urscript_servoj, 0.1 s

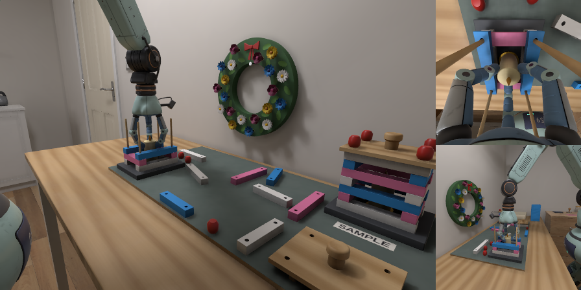R joints -21 25 113 -4 34 143, 406 162 94, 1 1 -100, -48 -87 -2, 35, tips 0 -25 146, 23 13 146, -21 12 147. Torso joints 268. Base. Camera 53 -525 283, 67 70 -25, 73 -69 1
servoj([-0.3594, 0.4293, 1.9764, -0.0761, 0.5862, 2.4956])
rq_move(193)
set_thumb([0.000, -0.025, 0.146])
set_index([0.023, 0.013, 0.146])
set_middle([-0.021, 0.012, 0.147])
set_torso([0.268])
set_base([0.000, 0.000, 0.0000])

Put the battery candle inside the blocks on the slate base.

servoj([-0.3598, 0.4347, 1.9772, -0.0776, 0.5797, 2.4974])
rq_move(189)
set_thumb([0.000, -0.027, 0.146])
set_index([0.025, 0.015, 0.146])
set_middle([-0.023, 0.012, 0.147])
set_base([0.000, 0.000, 0.0002])
